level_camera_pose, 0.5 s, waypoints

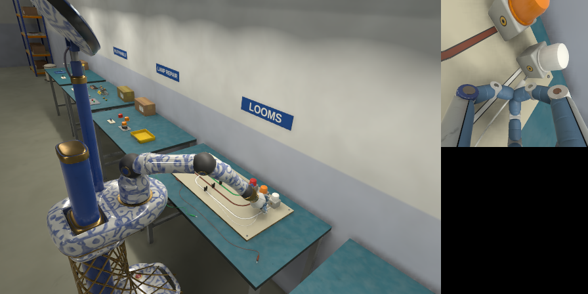R 311 975 1185, 55 72 42, 81 -35 -46, 1, tips 0 -9 133, 5 3 130, -8 5 133. Base. Camera 1022, 3 46 89, 100 -6 0
R578744546555572542581465454001t500500500i500500500m500500500 B500500500

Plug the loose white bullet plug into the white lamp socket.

R577745548555572543582465454000t500506496i495497497m508495494
